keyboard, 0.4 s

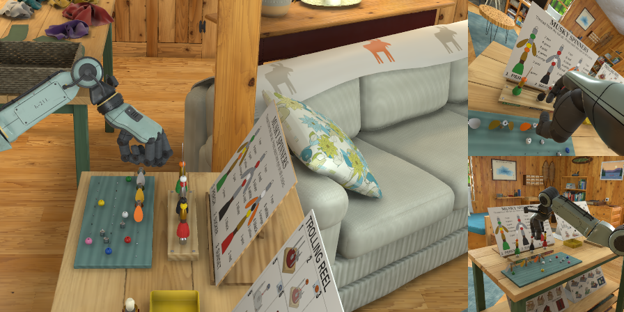R -171 843 1578, 4 100 0, 95 -4 -31, 13, tips 22 34 129, 23 78 130, 8 52 89, -13 48 80. Camera 1865, 2 45 89, 100 -5 0

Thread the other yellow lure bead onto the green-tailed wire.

> a70 f54 w17 i1 e12 j1
